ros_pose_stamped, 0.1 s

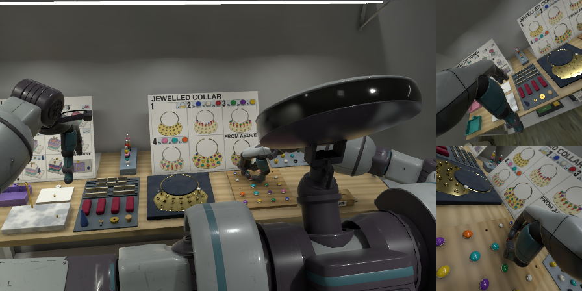R 807 -66 13, 5 4 -100, 78 62 7, 0, tips 24 44 134, 27 70 136, 9 55 84. L 603 495 251, 0 0 -100, -100 0 0, 119, tips 21 14 152, 30 -130 154, 6 -130 154. Base. Camera -352 283 795, 87 -17 -47, -18 -98 2
right_pose: {position: {x: 0.8066, y: -0.0657, z: 0.0133}, orientation: {x: 0.437, y: 0.899, z: 0.031, w: 0.014}}
right_gripper: {position: 0.0000}
right_thumb: {thumb_x: 0.0242, thumb_y: 0.0436, thumb_z: 0.1336}
right_index: {index_x: 0.0272, index_y: 0.0698, index_z: 0.1360}
right_middle: {middle_x: 0.0086, middle_y: 0.0547, middle_z: 0.0844}
left_pose: {position: {x: 0.6031, y: 0.4953, z: 0.2513}, orientation: {x: 0.707, y: -0.707, z: 0.000, w: 0.000}}
left_gripper: {position: 0.1190}
left_thumb: {thumb_x: 0.0214, thumb_y: 0.0135, thumb_z: 0.1519}
left_index: {index_x: 0.0299, index_y: -0.1296, index_z: 0.1536}
left_middle: {middle_x: 0.0058, middle_y: -0.1301, middle_z: 0.1545}
base: {forward: 0.0000, left: 0.0000, turn_left: 0.000}

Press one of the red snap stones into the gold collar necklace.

right_pose: {position: {x: 0.8052, y: -0.0598, z: 0.0300}, orientation: {x: 0.437, y: 0.899, z: 0.031, w: 0.014}}
right_gripper: {position: 0.0005}
right_thumb: {thumb_x: 0.0250, thumb_y: 0.0477, thumb_z: 0.1319}
right_index: {index_x: 0.0280, index_y: 0.0654, index_z: 0.1336}
right_middle: {middle_x: 0.0086, middle_y: 0.0547, middle_z: 0.0809}
left_pose: {position: {x: 0.6028, y: 0.4951, z: 0.2515}, orientation: {x: 0.708, y: -0.707, z: 0.000, w: 0.000}}
base: {forward: 0.0002, left: -0.0001, turn_left: 0.000}
